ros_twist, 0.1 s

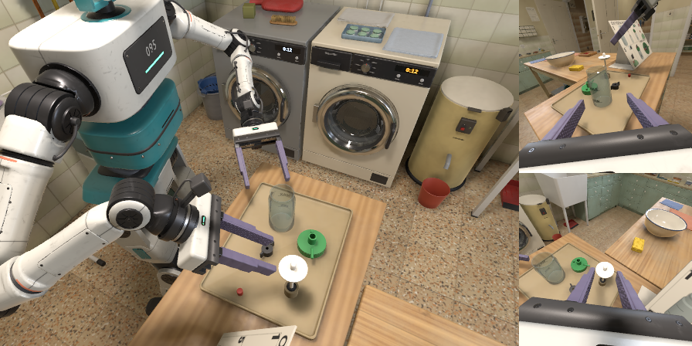R 460 -335 182, 73 18 -66, 23 -97 0, 50. L 414 -60 84, 37 -87 -34, -92 -39 0, 100. Base. Camera 520 -623 703, -15 68 -72, 98 18 -4

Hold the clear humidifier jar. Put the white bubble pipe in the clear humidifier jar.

right_twist: {linear: {x: 0.000, y: 0.000, z: 0.000}, angular: {x: 0.00, y: 0.00, z: 0.00}}
right_gripper: {position: 0.050}
left_twist: {linear: {x: 0.056, y: -0.005, z: -0.009}, angular: {x: 0.00, y: 0.00, z: 0.00}}
left_gripper: {position: 0.100}
cmd_vel: {linear: {x: 0.000, y: 0.000}, angular: {z: 0.00}}
